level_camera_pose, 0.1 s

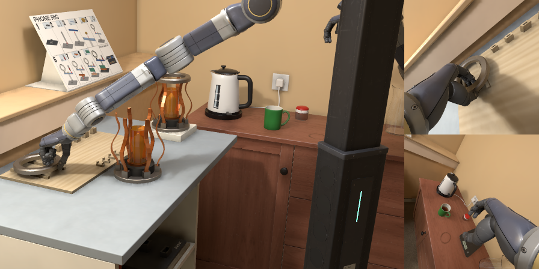R 519 255 1936, -9 98 18, -43 -20 88, 46, tips 15 16 124, 23 77 125, 6 77 125, -10 41 66, -21 39 59. L -426 597 1420, -11 99 4, 94 12 -31, 15, tips 16 -33 124, 24 -63 125, 8 -63 126, -10 -40 59, -21 -40 54. Base. Camera 637, 1 32 95, 100 -4 0
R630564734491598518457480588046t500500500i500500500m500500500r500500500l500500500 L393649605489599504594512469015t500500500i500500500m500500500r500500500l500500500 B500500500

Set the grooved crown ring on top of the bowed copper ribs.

Ri500501500m500499500 L393645605489599504594512469001t504466484i497516494m498518492r500499498l500499498
